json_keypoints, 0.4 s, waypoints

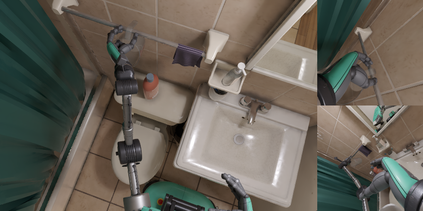R 287 25 1323, 13 99 -10, 98 -14 -14, 96, tips 15 -12 123, 21 106 124, 4 106 125, -13 107 122, -28 104 102. L 705 494 1342, 97 -13 -23, -11 -99 11, 47, tips 15 -16 124, 24 -77 126, 6 -80 124, -10 -41 63, -21 -39 56. Camera 301 235 2189, 22 7 -97, 33 -94 0
{"right": {"points": [271.9, -93.5, 1335.2, 230.5, 33.1, 1331.2, 344.2, 16.7, 1315.4], "thumb": [14.9, -12.0, 123.1], "index": [21.1, 105.6, 124.2], "middle": [3.9, 106.3, 125.3], "ring": [-12.5, 106.7, 121.6], "little": [-28.1, 104.4, 102.2]}, "left": {"points": [589.6, 509.8, 1369.3, 701.9, 461.1, 1345.8, 709.0, 527.3, 1338.3], "thumb": [15.3, -16.4, 124.4], "index": [23.8, -77.4, 125.9], "middle": [5.9, -79.5, 123.8], "ring": [-9.9, -40.7, 62.6], "little": [-21.2, -39.1, 55.9]}}

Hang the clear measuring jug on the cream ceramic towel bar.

{"right": {"points": [273.5, -93.1, 1335.0, 232.1, 33.6, 1330.9, 345.8, 17.1, 1315.0]}, "left": {"points": [585.4, 510.3, 1376.2, 697.3, 459.0, 1352.8, 705.0, 530.1, 1344.7], "thumb": [15.4, -16.1, 124.4], "index": [23.8, -77.8, 125.9], "middle": [6.8, -86.8, 125.8], "ring": [-9.9, -40.7, 64.6], "little": [-21.2, -39.1, 57.9]}}
